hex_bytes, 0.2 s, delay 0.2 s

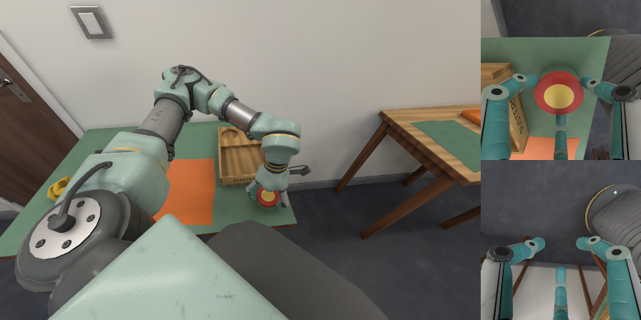R 529 304 -76, 0 100 0, -95 0 31, 54, tips 0 -35 146, 30 17 147, -30 17 147. L 88 476 283, 0 100 0, 59 0 -81, 72, tips 0 41 147, 39 -23 147, -39 -23 146. Base. Head 37 47. Camera 519, 0 73 68, 100 0 0

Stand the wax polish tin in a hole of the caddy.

8008008008008008009F78008008008008008008008008008067F87108008008009E78008008008008008008007F380A800800800800800
